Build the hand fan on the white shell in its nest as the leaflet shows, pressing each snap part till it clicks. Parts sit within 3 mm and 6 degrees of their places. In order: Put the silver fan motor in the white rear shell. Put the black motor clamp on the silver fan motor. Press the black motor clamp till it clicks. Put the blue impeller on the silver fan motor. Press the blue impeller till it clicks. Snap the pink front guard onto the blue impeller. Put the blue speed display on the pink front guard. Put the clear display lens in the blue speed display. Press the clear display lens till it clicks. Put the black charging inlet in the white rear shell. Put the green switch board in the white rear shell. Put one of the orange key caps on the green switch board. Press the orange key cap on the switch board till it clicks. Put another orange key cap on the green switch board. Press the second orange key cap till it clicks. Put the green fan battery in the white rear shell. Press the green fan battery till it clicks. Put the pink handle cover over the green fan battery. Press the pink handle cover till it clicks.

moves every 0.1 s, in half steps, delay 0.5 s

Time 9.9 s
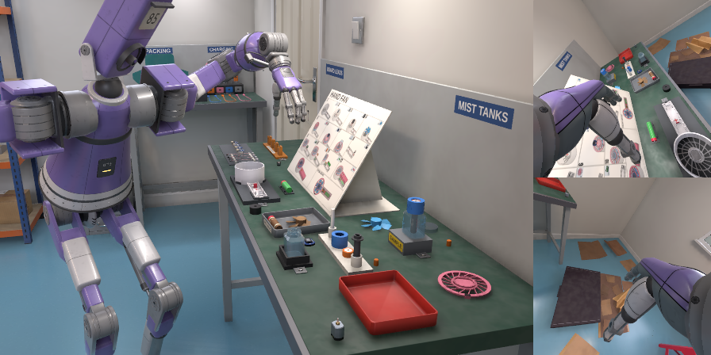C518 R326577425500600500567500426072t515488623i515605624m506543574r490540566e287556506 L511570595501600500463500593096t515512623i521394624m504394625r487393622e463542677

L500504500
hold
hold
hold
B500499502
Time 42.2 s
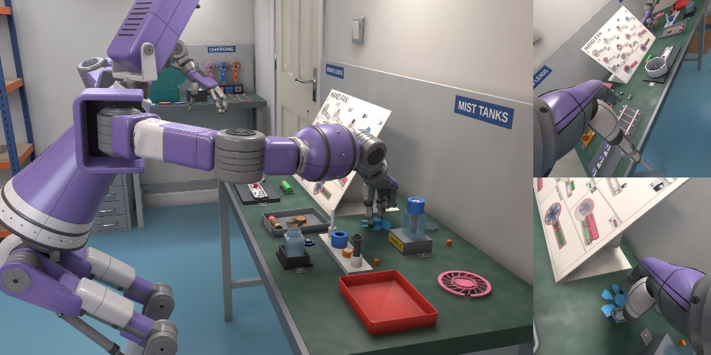C518 R565618523500600500562500578023t515520624i515573625m506543574r490541566e487564469 L446577669500600500407500536096t515512623i521394624m504394625r487393622e354546667

Rt500506500i500499500
Rt500502499i500498499
Rt501506498i501494498m500500499
Rt501509497i501489497m500500497r500500497
Rt501512497i502487497
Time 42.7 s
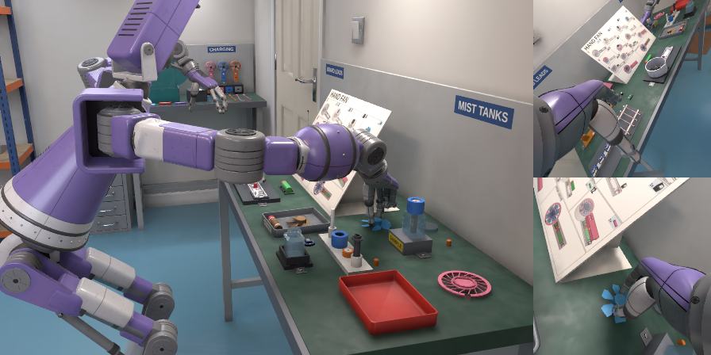C518 R565618523500600500562500578013t515526625i515565626m507543574r490541566e487564469 L446577669500600500407500536096t515512623i521394624m504394625r487393622e354546667

Rm500500497r500500497
R500500500m500500497r500500497
R500498500m500500497
R498484500m500500497r500500497
R496464500502498498500t501508498i501493498m500500497r500501497e497480492
R478444497502496498500t501505499i500496499m500500497
R447434488500494500500m500501498r500501499
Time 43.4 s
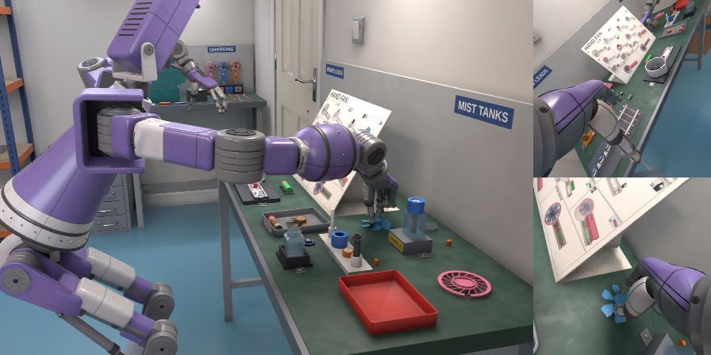C518 R565618523500600500562500578011t515528624i516564625m507543571r490541563e487564469 L446577669500600500407500536096t515512623i521394624m504394625r487393622e354546667

R415434482500494500500
R393442483500492500500t500507499i500494498
R382452502500490502500t500508498i501492498e440482438
R383462536500488502500t500509498i501491498m500500499r500501499e453482457
R393474569500488502500t501510497i502491497m500500498
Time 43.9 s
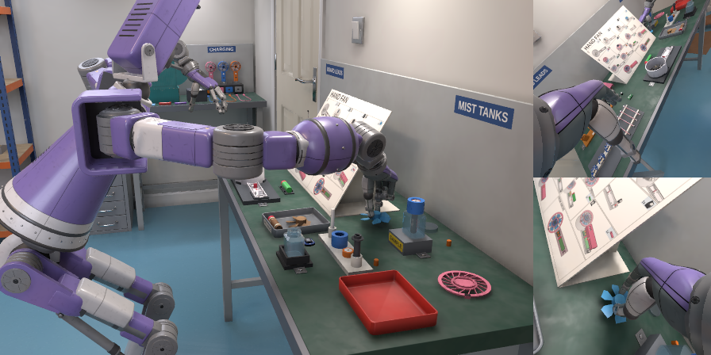C518 R563612523500600501561499579011t515528624i516564626m507544566r490541558e485561467 L446577669500600500407500536096t515512623i521394624m504394625r487393622e354546667

R407486594500486502500t501511497i501489497r500501498
R420494609500486502500t501512497
R430498616500488502500i501489497e543484541
R434500618500488500500i502489497e550480556
R432500622500486500500e556478568
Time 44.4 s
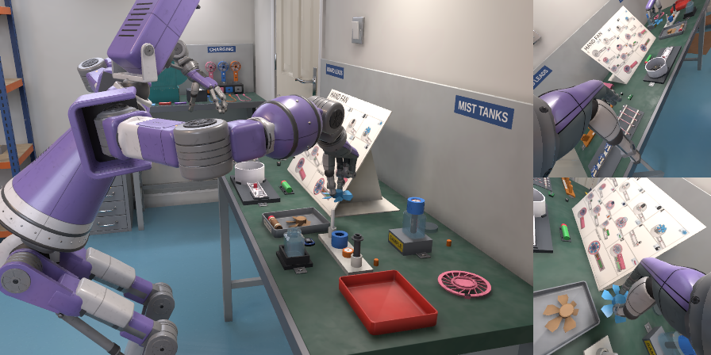C518 R537598523501600500555499583011t515528624i515564625m507545565r490542558e471555451 L446576668500600500407500536096t515512623i521394624m504394625r487393622e354546667

R434500620502488500500t501510498i501490497m500501499e555482576
R436500618502488500500t501506499i501494498e553484582
R434500618502488500500t501505499i501495499m500500501r500500501e552486598
R434500618500488500500i501496499m500499502r500499502e547486603
R434500616500490500500m500499503e539482607
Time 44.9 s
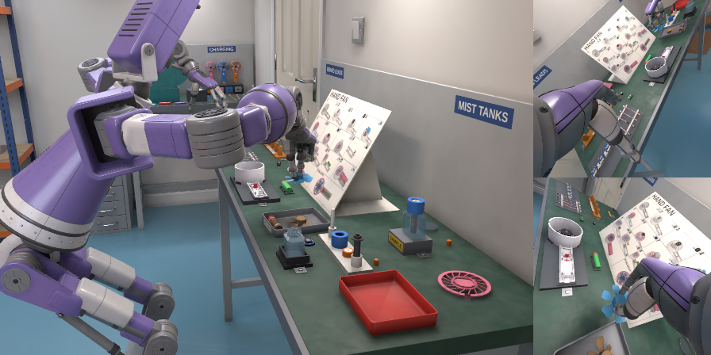C518 R516596550501600500546500589011t515528624i515563625m507544563r490543556e479552459 L446577668500600500407500536096t515512623i521394624m504394625r487393622e354546667

R438504610502490500500r500499502e529484610
R445510597502492500500
R454514581502494500500t501507498i501493498
R468520558502494500500t501506499i500494499
R484526531t501505499i500495499
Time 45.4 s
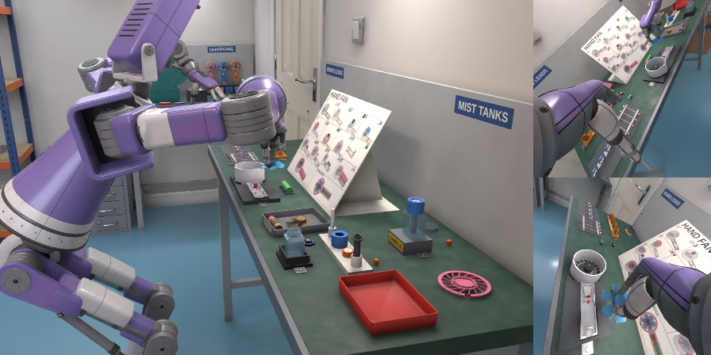C518 R499596580500600500536500593012t515527624i516564625m507545564r490543557e492547482 L446577668500600500407500536096t515512623i521394624m504394625r487393622e354546667

R493524514
R498514504m500500501
hold
hold
hold
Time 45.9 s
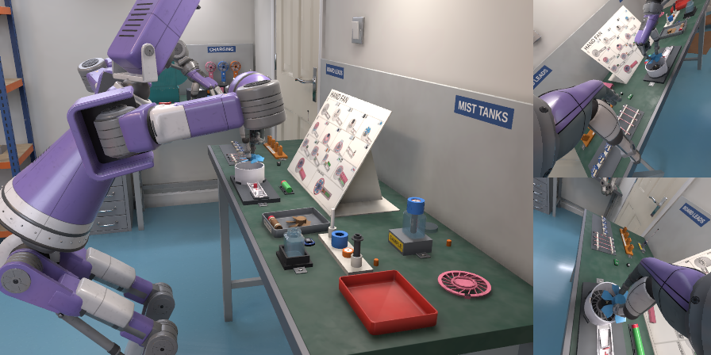C518 R486599603500600500529500596011t515528624i516564625m507544566r490542559e497546506 L446577669500600500407500536096t515512623i521394624m504394625r487393622e354546667

R500510498498500500500
R500522498498502502500
R500526500498502502500
R500524500
R500518500
R500512500
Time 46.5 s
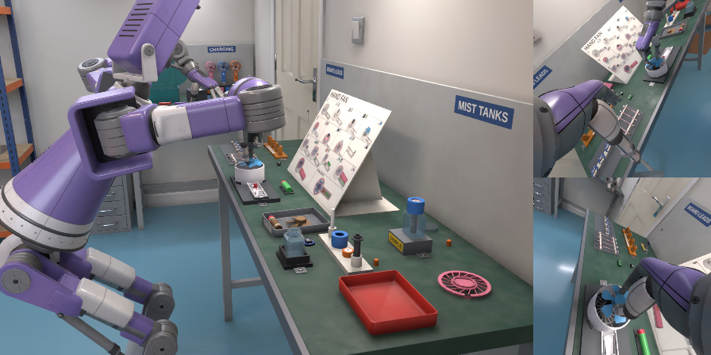C518 R485602605500600501529499596012t515528624i515564626m507544566r490542559e497548508 L446577669500600500407500536096t515512623i521394624m504394625r487393622e354546667

hold
Rt499507498i501494498
Rt499508498i501492498m500500499
Rt500509498m500500498r500501499
Rt500507498i501493498
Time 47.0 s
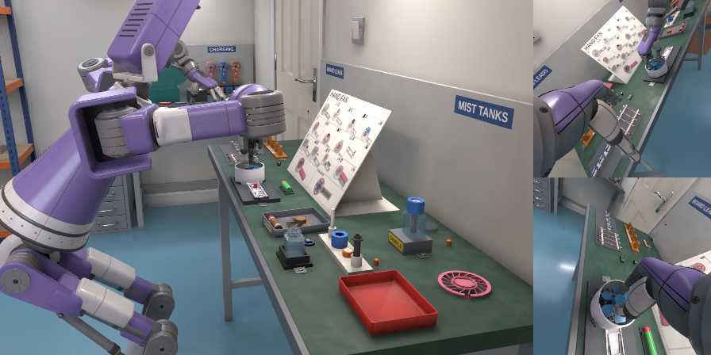C518 R485607605499600500530501596012t515528624i515564626m507544566r490542559e498552509 L446577669500600500407500536096t515512623i521394624m504394625r487393622e354546667

R502502500t500502500i500498500m500500501r500500499
R502500500t500499500i500501500r500499501
Rt500499500i500502500
R500500498t500498500i500502500
Rt500497500i500503500
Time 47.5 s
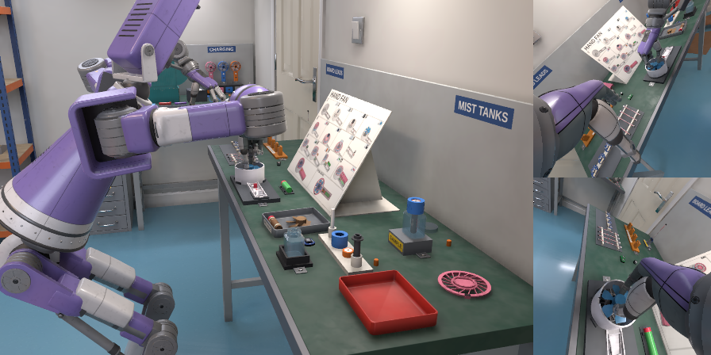C518 R485607605499600499530501596012t515527624i515563625m507544565r490542558e498552509 L446577668500600500407500536096t515512623i521394624m504394625r487393622e354546667

R500498500t500495500i500505500m500500501r500500501
R500488500t500496500i500505500m500500502r500499504
R500478500t500498500m499500506r500499505e498482498
R500480500500500498500t500501500r500499505e498480500 Le500498500
Rt500501500m500500502
Rm500500502r500500502
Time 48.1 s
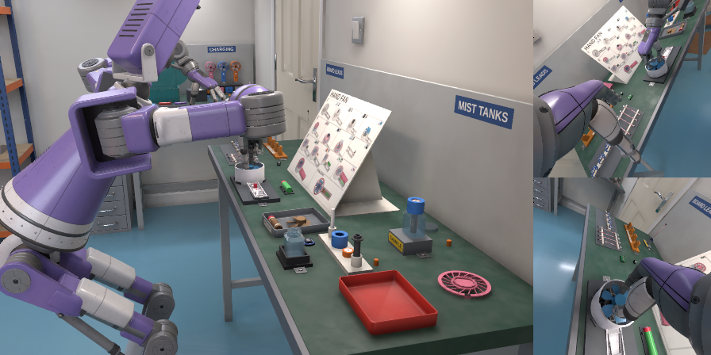C518 R485607604499600499530501595016t515525624i515566626m507544566r490542559e498552509 L446577669500600500407500536096t515512623i521394624m504394625r487393622e354546667

hold
Rt500503500i500497500m500500503
Rt500505500i500494500
Rm500500501
Rt500504500i500494500
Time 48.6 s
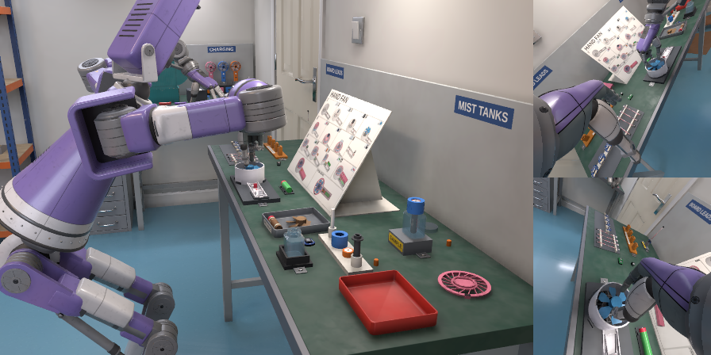C518 R485604605501600500530500595021t515522624i515571626m506544572r490540565e497548509 L446576669500600500407500536096t515512623i521394624m504394625r487393622e354546667

Rt500504500i500494500
Ri500494500
Rt500504500i501494500
Rt500504500i501495500
Rt500504500
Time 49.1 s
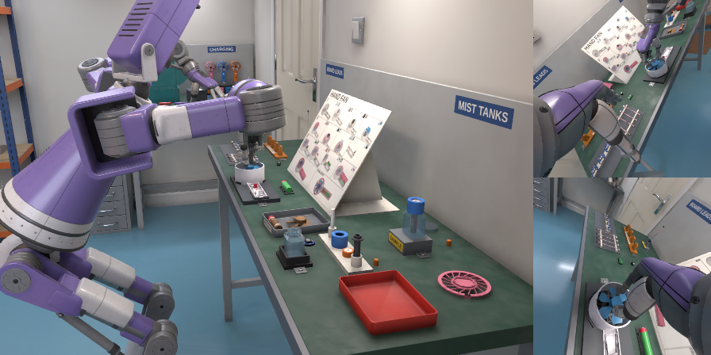C518 R485604605500600499530500595014t515526624i515567626m506544574r490540566e497549509 L446577669500600500407500536096t515512623i521394624m504394625r487393622e354546667

Rt500504500
Rt500504500
Rt500502499i500497499
Rt500505498i501493497m500500498r500500499
R500506500t499500500i500499500m499500500r500499500
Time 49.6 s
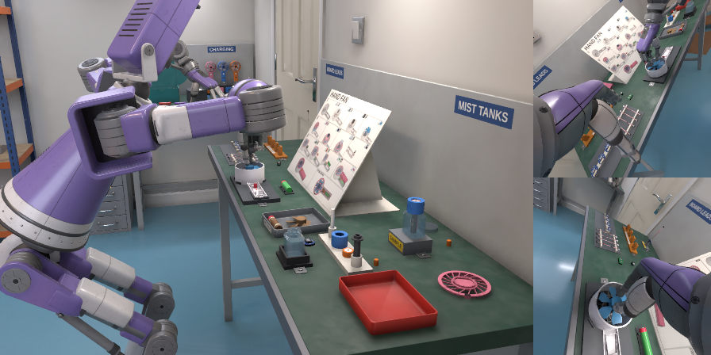C518 R485604605500600499530500595004t515532624i516558626m506544574r490540566e497549509 L446577669500600500407500536096t515512623i521394624m504394625r487393622e354546667

R500510500t500503499i500497499m500500499r500500499
R500514500t501507498i501494498m500500497r500500497
R500514500t501509497i502491496
R500518500t500504499i500497499m500500497r500500497
R500522498t501507498i501494498m500500497r500500497
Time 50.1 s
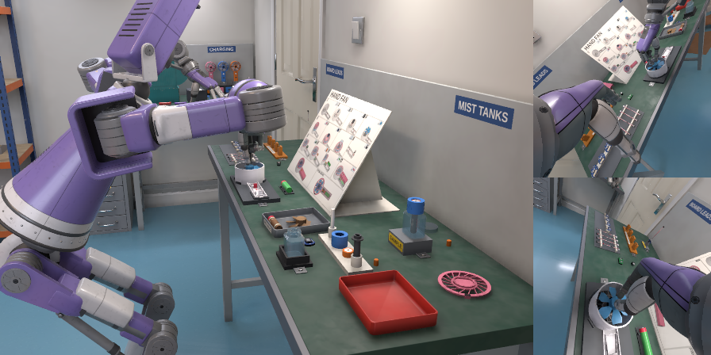C518 R485604605500600499530500595000t516537623i517553625m506544574r490540566e497549509 L446577669500600500407500536096t515512623i521394624m504394625r487393622e354546667

R500524498m500500497
R502528498m500500497r500500497
Rm500500497r500501497
R502526496m500500497
Rm500500497r500501498
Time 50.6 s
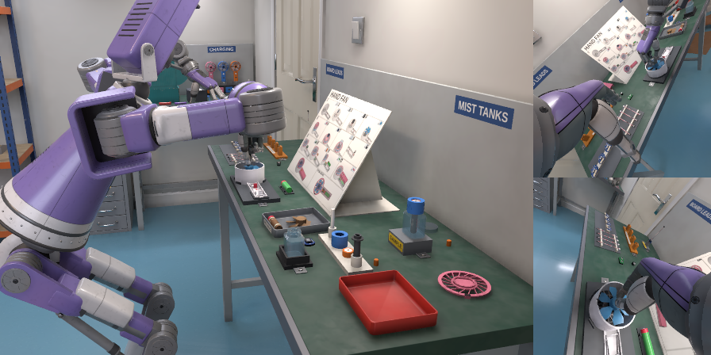C518 R485605605501600500530500596000t515540623i517551624m506544570r490540562e497550509 L446576668500600500407500536096t515512623i521394624m504394625r487393622e354546667

Rr500501498
Rm500501498r500501499
R500520496t500504499i500498499m500500501r500500502
R500514496t500498501i499505501m500497504r500499505
R500508498t499494502i498509502m500499506r500499507
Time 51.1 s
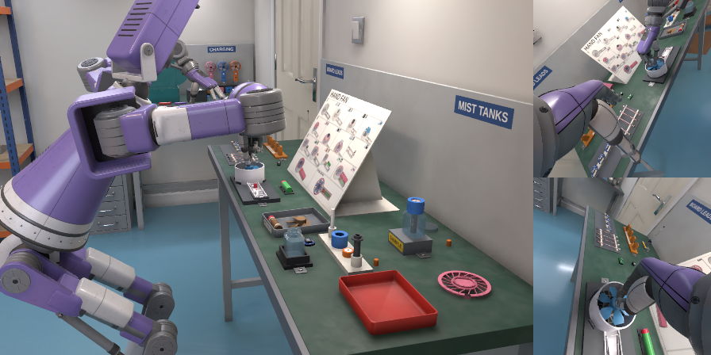C518 R485606605501600501530499596000t516540623i517550624m506544566r490541558e497550509 L446576668500600500407500536096t515512623i521394624m504394625r487393622e354546667

R502500498t499493502i498510502m500500505r500499506
R502488498t499492502i498510502m500500503r500499505
R500472498t500493501i499505500m500500502
R500458500t500498500i500501500m500500502
R500454500i500499500m500500502e494470498
R500462500t500502500m500500502e494470498
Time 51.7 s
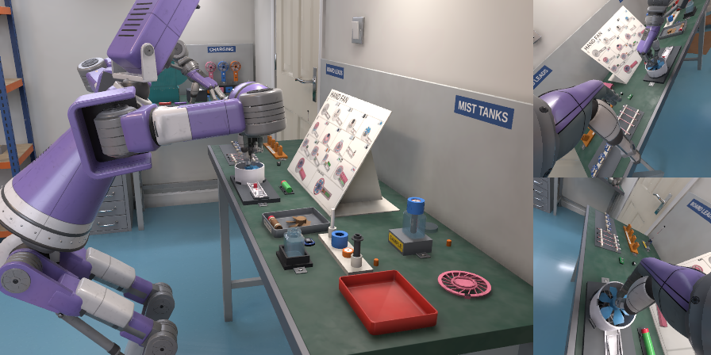C518 R485606605500600500530500596000t515540623i517552624m506542568r490541561e497550509 L446577669500600500407500536096t515512623i521394624m504394625r487393622e354546667

R500472500m500500502
R500486500m500501502
hold
hold
hold
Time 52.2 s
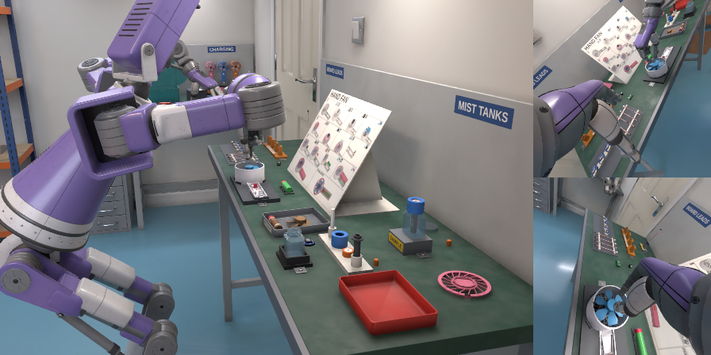C518 R485598604500600499530501595005t515532625i515561626m506543572r490540566e497546508 L446576669500600500407500536096t515512623i521394624m504394625r487393622e354546667

Rt500499500i500502500
Rt500489502i499513502
Rt500473502i499530502
Rt500462499i500538498
Rt501466497i501531496
hold
Rt500491498
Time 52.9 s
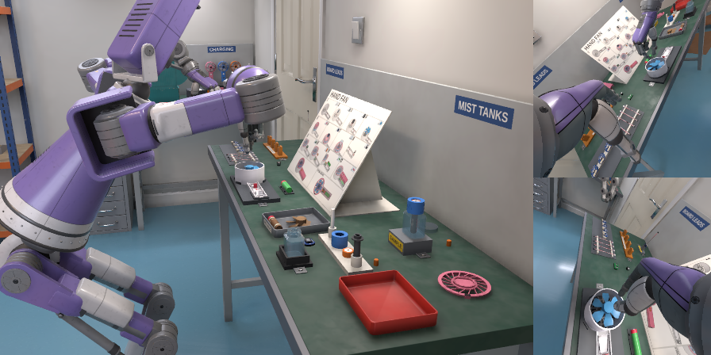C518 R485595605500600499530500595004t515534625i516560626m506544575r490540566e496543508 L446577669500600500407500536096t515512623i521394624m504394625r487393622e354546667

hold
hold
hold
R507486488t500505501i500489501
R518472471500502500500t500510501i500484500
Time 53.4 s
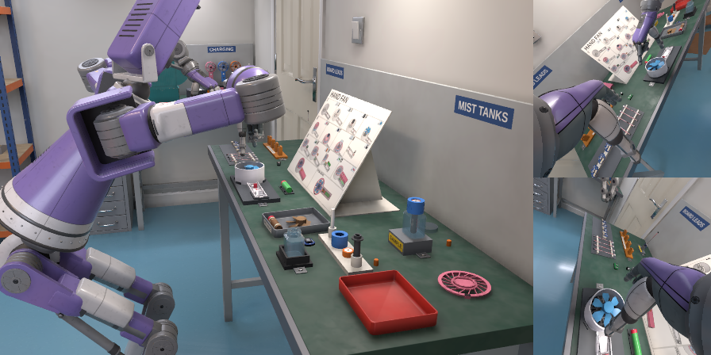C518 R485595605500600499530500595068t515491624i515604624m506544575r490540566e496543508 L446577669500600500407500536096t515512623i521394624m504394625r487393622e354546667

R536468442500506500500t500512501i500485496
R550476417500508500500t500511499i500487488
R561484398500508500500t500510493i501488484e481510396
R565492392500508502500t500512486i500493490e473514392
R566496390500508502500t500511484i500497494e465514395
R568498388500510500500t500506493i500500499e460516405
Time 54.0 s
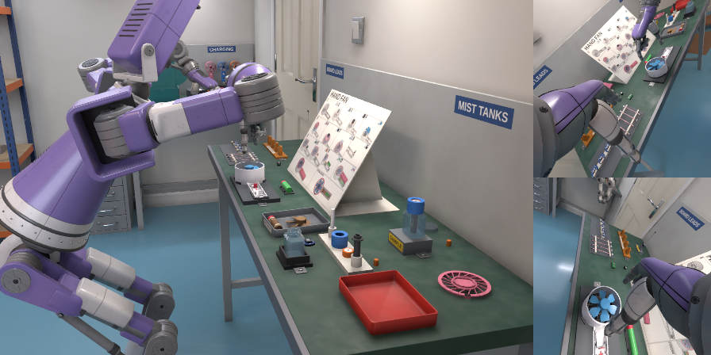C518 R487591601500600500531500595057t515496624i516592624m506544575r490540566e496542505 L446577669500600500407500536096t515512623i521394624m504394625r487393622e354546667

R568496390498510500500t499501502i500496498m500500498r500500499
R568494390498510500500t500500498i500499500m500500499r500500501
R568496390500510500500t500499499i500499500r500500501
R568496388500512500500t500503497i500497499m500500499r500500499
R568498388498512500500t500500498i500501500m500500501r500500499e457512449
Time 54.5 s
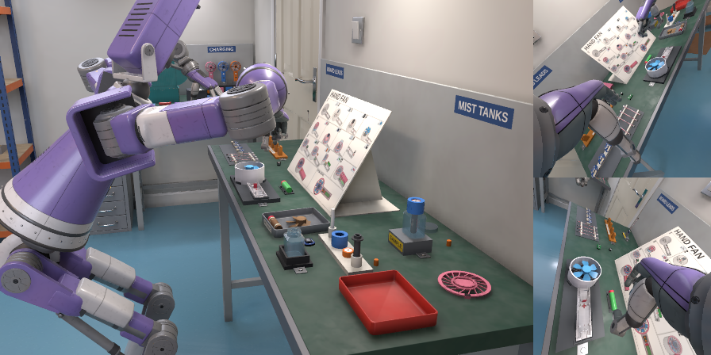C518 R504588574500600500538500593031t516515610i516577608m506544575r490540566e490545480 L446577669500600500407500536096t515512623i521394624m504394625r487393622e354546667

R568496390498510500500t500500499i500501500e463506459
R568496388500510500500t501501498r500500501e466506466
R566498390500510500500i500501500
R568496388498510500500
R568496388498510500500
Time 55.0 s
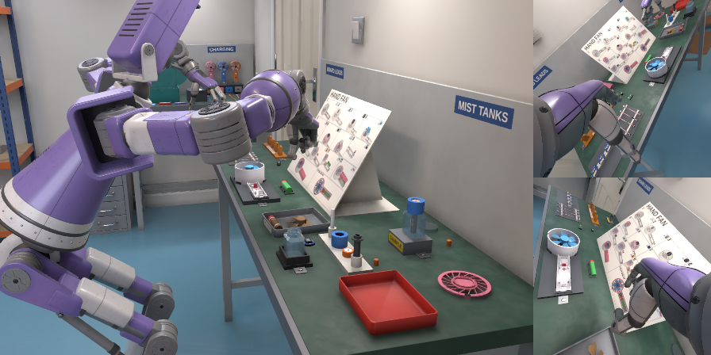C518 R521587546500600500546500589028t515516609i516574607m506544573r490540566e479551460 L446577668500600500407500536096t515512623i521394624m504394625r487393622e354546667

R563496398500510500500
R559498404500510498500
R552498417e506496504
R541498433498504500500e510494507
R531496450498504500500e509494509
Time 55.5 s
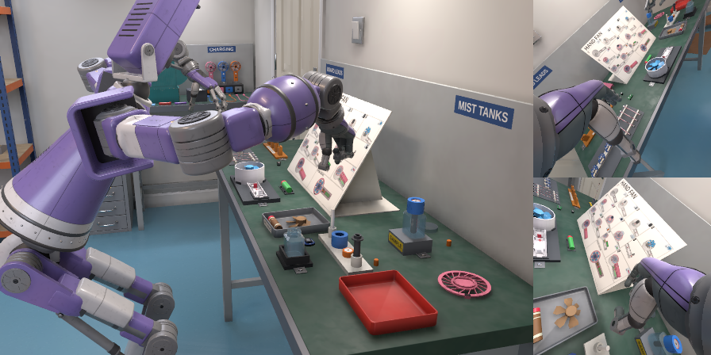C518 R539586517499600500554500584028t517517607i516576607m506544574r490540566e472553452 L446577668500600500407500536096t515512623i521394624m504394625r487393622e354546667

R522498465e508498507
R511498481
hold
hold
hold
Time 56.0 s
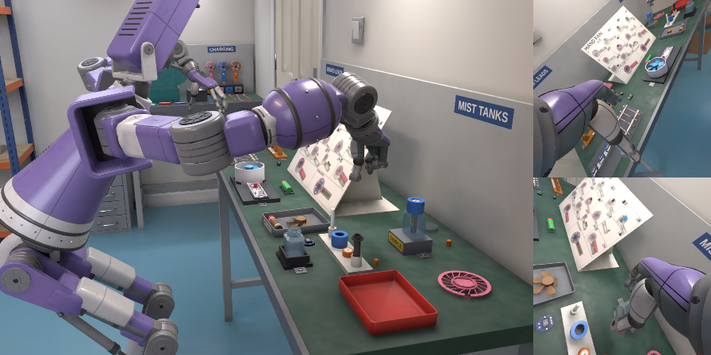C518 R552586496499600501559500581028t517517607i516576607m506544574r490540566e472553452 L446577668500600500407500536096t515512623i521394624m504394625r487393622e354545667

B504499500
B514494500
R504500500 B529488500
B543482500
B552479500
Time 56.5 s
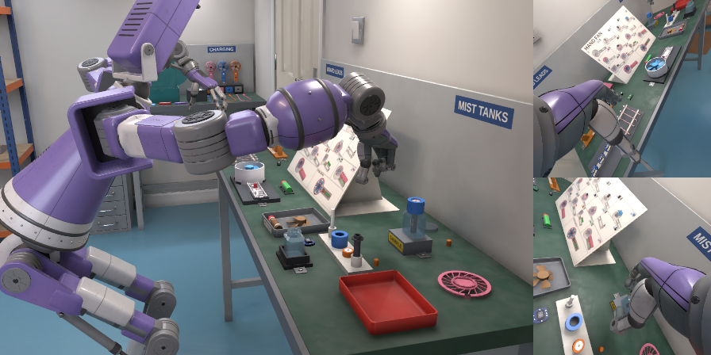C518 R554585492500600500560500580028t517517607i516576607m506544574r490540566e473553453 L446577669500600500407500536096t515512623i521394624m504394625r487393622e354546667

B554479500
B550480500
B541483500
R498500500 B526489500
hold
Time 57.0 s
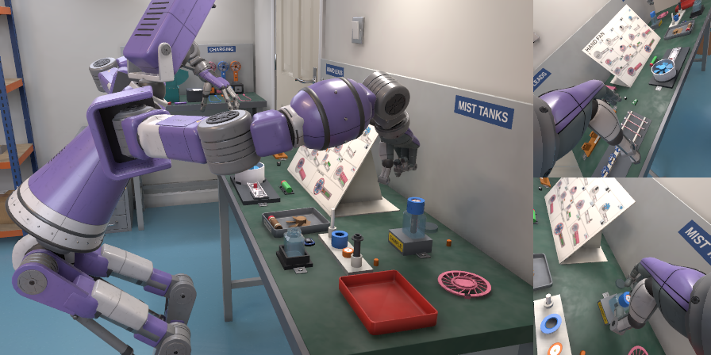C518 R568585490500600500560500580028t517517607i516576607m506544574r490540566e484553451 L459577666500600500407500536096t515512623i521394624m504394625r487393622e365546665

hold
hold
hold
hold
hold
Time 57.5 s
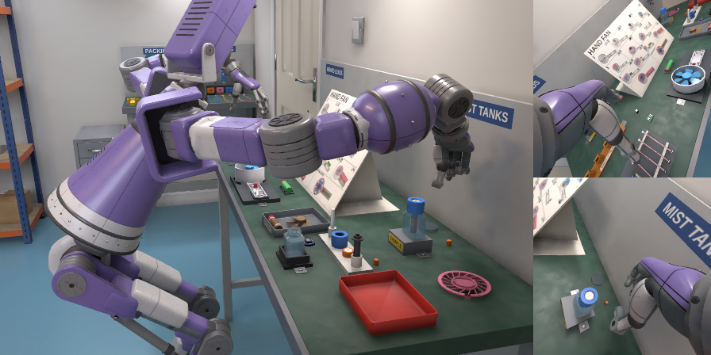C518 R591586487499600500560500580028t517517607i516576607m506544574r490540566e509553448 L483577663500600500407500536096t515512623i521394624m504394625r487393622e389546662

hold
hold
hold
R501510482
R503520460500502500500
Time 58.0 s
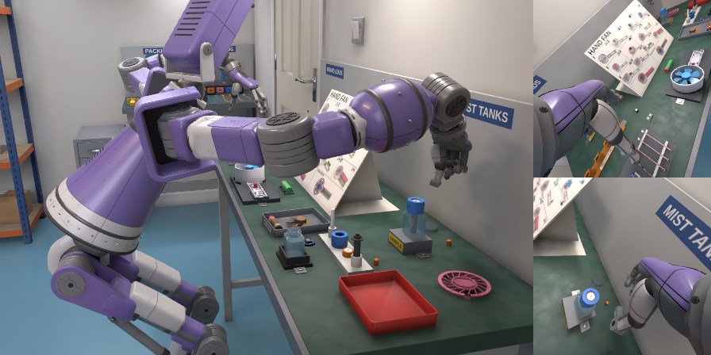C518 R590585487500600500560500580028t517517607i516576607m506544574r490540566e508553448 L481577663500600500407500536096t515512623i521394624m504394625r487393622e389546662

R507532430500506500500
R508542410500508500500
R509552394500508500500
R509554390500508500500
R509556392500508500500
R507558402500508500500
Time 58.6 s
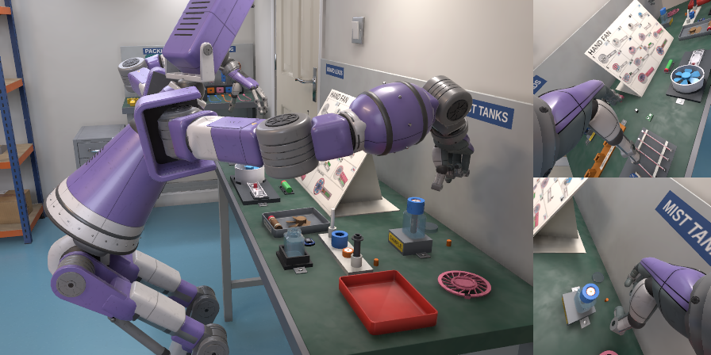C518 R590587483500600500560500580028t517517607i516576607m506544574r490540566e508554447 L481577663500600500407500536096t515512623i521394624m504394625r487393622e389546662

R507556422498508498500
R506552444
R504544468498502500500
R501536488
R500522496
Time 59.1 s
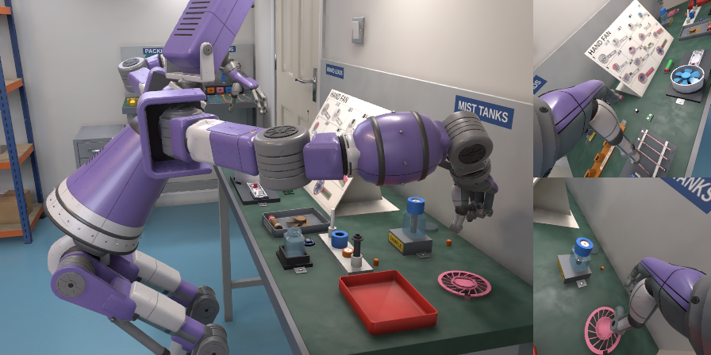C518 R592600458500600501565500576028t517517607i516576607m506544574r490540566e507559446 L481577663500600500407500536096t515512623i521394624m504394625r487393622e389546662

R500508498500502500500
hold
hold
R497510514e487496487
R492520526
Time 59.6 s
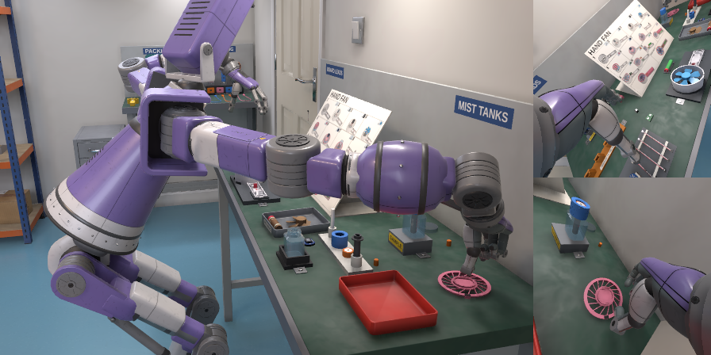C518 R593612445500600500568500573028t517517607i516576607m506544574r490540566e511563449 L481577663500600500407500536096t515512623i521394624m504394625r487393622e389546662

R490532531
R492538528
R495536518
R498530506
R500516500
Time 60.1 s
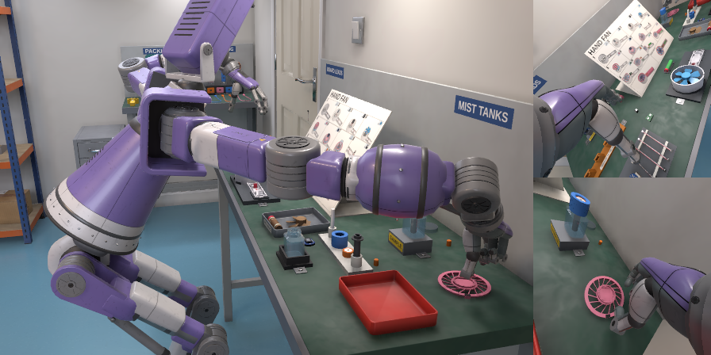C518 R593613446500600500569500573028t517517607i516576607m506544574r490540566e510564449 L481577663500600500407500536096t515512623i521394624m504394625r487393622e389546662

R500506500498500500500
hold
hold
Rt500503500i500497500
Rt500505500i500495500
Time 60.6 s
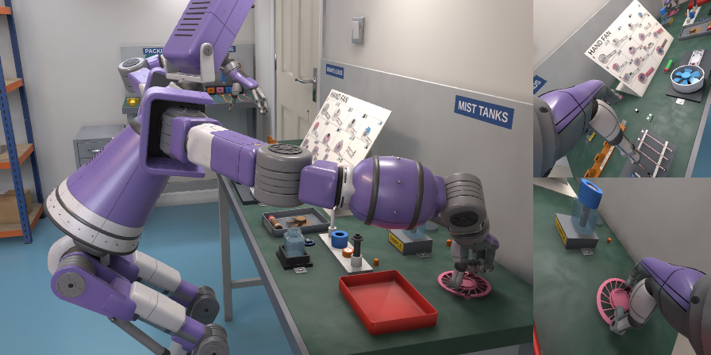C518 R591622451500600500569500573028t517517607i516576607m506544574r490540566e506566445 L481577663500600500407500536096t515512623i521394624m504394625r487393622e389546662

hold
Rt500503500i500495500
Ri500495500
Rt500498500i500499500
Rt500502499i500498499m500500498r500500498
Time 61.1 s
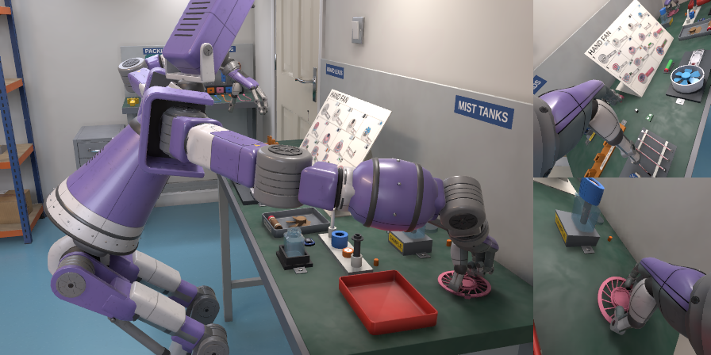C518 R591623451500600499569501573026t516519606i516575607m506544574r490540566e506566445 L481577663500600500407500536096t515512623i521394624m504394625r487393622e389546662

Rt501505498i501496498m500500497r500500497
Rm500500497r500500497
R500498500t500507498i501493498m500500497r500500497
R500492500m500500497r500500497
R500472500m500500497r500500497
R500448500500502500500m500500497r500500497
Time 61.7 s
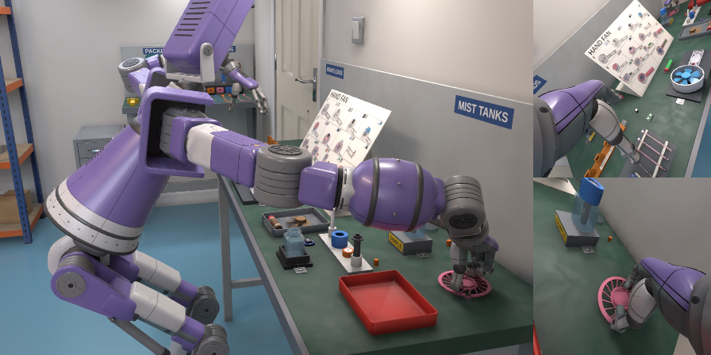C518 R591623451500600499569501573022t516520607i517570608m506544574r490540566e506566445 L481577663500600500407500536096t515512623i521394624m504394625r487393622e389546662

R500416502500510500500
R496392506500516500500m500500497r500501497
R485378517500520500500e468458476
R471380536502522500500m500500497e458462471
R450406563500526500500m500501498r500501499
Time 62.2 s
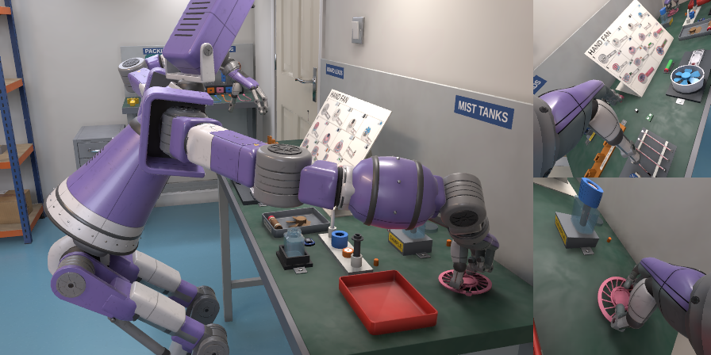C518 R592620451500600499569501573021t517521607i517571608m506544569r490540561e506565445 L481577663500600500407500536096t515512623i521394624m504394625r487393622e389546662

R432436584500526500500
R419466599502528500500
R415486606502528500500m500500499r500501499
R412500610502528502500
R412502608502528502500
